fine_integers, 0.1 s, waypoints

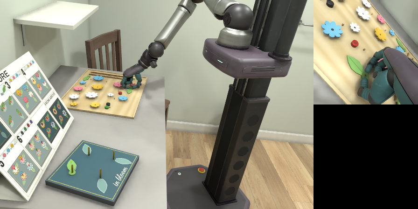R 412 -256 823, 0 0 -100, 99 -11 0, 5, tips 18 32 106, 18 61 108, 6 44 66, -10 41 59, -22 41 53. Base. Camera 743 955 1429, -33 -82 -48, -94 31 11
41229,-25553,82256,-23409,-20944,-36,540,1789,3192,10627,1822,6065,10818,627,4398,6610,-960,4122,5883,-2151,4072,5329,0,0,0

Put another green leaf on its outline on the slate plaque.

41226,-25560,83755,-23411,-20944,-38,0,1806,3890,10318,1959,5165,10321,627,4398,6310,-962,4151,5726,-2151,4172,5129,-1,19,1
